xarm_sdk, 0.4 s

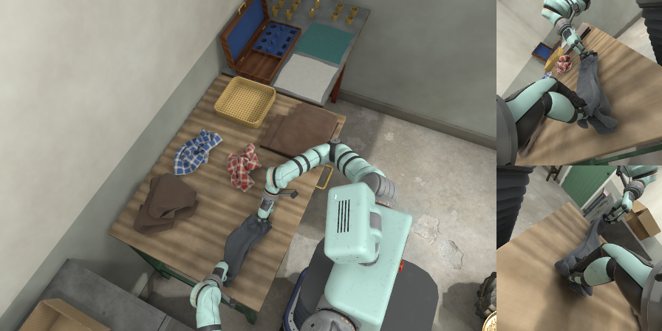R 415 -90 843, 0 0 -100, 14 99 1, 0, tips 14 34 105, 18 45 106, 4 41 107. L 450 169 882, 2 -9 -100, -25 96 -9, 0, tips 10 -31 105, 18 -41 105, 2 -41 105. Base. Camera 185 371 2148, 26 -43 -86, -89 -45 -5
right.set_servo_cartesian([414.9, -89.8, 842.6, 179.7, 0.1, 171.7])
right.set_gripper_position(0)
right.move_thumb(13.9, 34.2, 104.9)
right.move_index(18.3, 44.8, 106.3)
right.move_middle(3.7, 40.8, 106.7)
left.set_servo_cartesian([449.5, 169.3, 881.9, -174.9, 0.0, -165.6])
left.set_gripper_position(0)
left.move_thumb(10.0, -31.5, 105.0)
left.move_index(18.0, -41.4, 105.2)
left.move_middle(1.5, -41.1, 105.0)
base.move(0.0, 0.0, 0.0)

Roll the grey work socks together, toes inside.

right.set_servo_cartesian([419.8, -77.0, 849.3, 194.4, -0.4, 171.6])
right.move_thumb(16.9, 67.8, 85.8)
right.move_index(15.0, 19.7, 93.2)
right.move_middle(4.4, 27.0, 98.1)
left.set_servo_cartesian([449.5, 169.4, 881.9, -174.9, 0.0, -165.7])
left.move_thumb(17.7, -66.7, 85.4)
left.move_index(14.8, -18.2, 91.8)
left.move_middle(4.4, -32.2, 98.9)
base.move(-0.1, -0.1, 0.0)
